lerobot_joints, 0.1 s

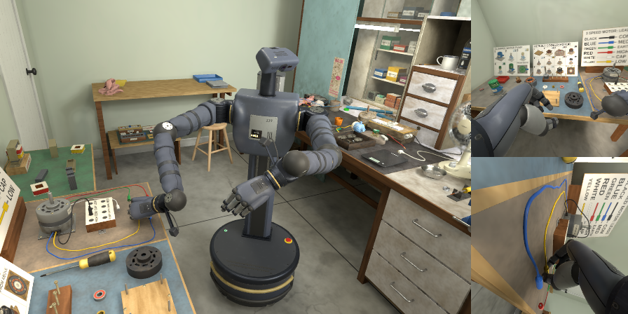R joints 88 27 -116 62 58 -111 69, 564 -397 11, -65 -48 -59, 59 -81 1, 3, tips 14 35 125, 15 61 126, 7 44 74, -10 40 66, -21 39 59. L joints 84 9 -53 44 91 -62 3, 724 -24 217, -14 -56 -82, -86 48 -18, 8, tips 15 -30 125, 15 -62 125, 6 -44 74, -10 -40 66, -21 -39 60. Torso joints 583. Base. Camera 1433 116 722, -89 -16 -43, -20 98 4
{"right_j1.pos": 87.9, "right_j2.pos": 27.1, "right_j3.pos": -116.3, "right_j4.pos": 61.6, "right_j5.pos": 58.2, "right_j6.pos": -110.7, "right_j7.pos": 69.0, "right_grip.pos": 3, "right_thumb_x.pos": 14.5, "right_thumb_y.pos": 35.2, "right_thumb_z.pos": 124.7, "right_index_x.pos": 15.2, "right_index_y.pos": 61.4, "right_index_z.pos": 126.5, "right_middle_x.pos": 6.5, "right_middle_y.pos": 43.9, "right_middle_z.pos": 74.2, "right_ring_x.pos": -9.9, "right_ring_y.pos": 40.0, "right_ring_z.pos": 66.0, "right_little_x.pos": -21.1, "right_little_y.pos": 38.7, "right_little_z.pos": 59.4, "left_j1.pos": 83.7, "left_j2.pos": 9.4, "left_j3.pos": -53.0, "left_j4.pos": 43.7, "left_j5.pos": 90.9, "left_j6.pos": -61.7, "left_j7.pos": 3.2, "left_grip.pos": 8, "left_thumb_x.pos": 14.9, "left_thumb_y.pos": -30.2, "left_thumb_z.pos": 124.6, "left_index_x.pos": 15.4, "left_index_y.pos": -62.4, "left_index_z.pos": 125.3, "left_middle_x.pos": 6.2, "left_middle_y.pos": -43.9, "left_middle_z.pos": 74.5, "left_ring_x.pos": -9.9, "left_ring_y.pos": -40.3, "left_ring_z.pos": 66.2, "left_little_x.pos": -21.3, "left_little_y.pos": -39.1, "left_little_z.pos": 59.7, "t1.pos": 582.7, "forward.pos": 0.0, "left.pos": 0.0, "turn_left.pos": 0.0}

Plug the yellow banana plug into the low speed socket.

{"right_j1.pos": 87.8, "right_j2.pos": 27.1, "right_j3.pos": -116.3, "right_j4.pos": 61.7, "right_j5.pos": 58.3, "right_j6.pos": -110.6, "right_j7.pos": 69.0, "right_grip.pos": 0, "right_thumb_x.pos": 15.0, "right_thumb_y.pos": 38.6, "right_thumb_z.pos": 124.2, "right_index_x.pos": 16.2, "right_index_y.pos": 53.7, "right_index_z.pos": 125.3, "right_middle_x.pos": 6.5, "right_middle_y.pos": 43.9, "right_middle_z.pos": 74.3, "right_ring_x.pos": -9.9, "right_ring_y.pos": 40.0, "right_ring_z.pos": 65.6, "right_little_x.pos": -20.9, "right_little_y.pos": 38.6, "right_little_z.pos": 59.3, "left_j1.pos": 83.8, "left_j2.pos": 9.3, "left_j3.pos": -53.0, "left_j4.pos": 43.5, "left_j5.pos": 90.9, "left_j6.pos": -61.7, "left_j7.pos": 3.2, "left_grip.pos": 8, "left_thumb_x.pos": 15.2, "left_thumb_y.pos": -30.2, "left_thumb_z.pos": 123.8, "left_index_x.pos": 15.3, "left_index_y.pos": -63.0, "left_index_z.pos": 125.4, "left_middle_x.pos": 6.2, "left_middle_y.pos": -43.3, "left_middle_z.pos": 74.3, "left_ring_x.pos": -9.9, "left_ring_y.pos": -40.5, "left_ring_z.pos": 65.8, "left_little_x.pos": -21.0, "left_little_y.pos": -38.9, "left_little_z.pos": 60.1, "t1.pos": 582.5, "forward.pos": 0.0, "left.pos": 0.0, "turn_left.pos": 0.0}
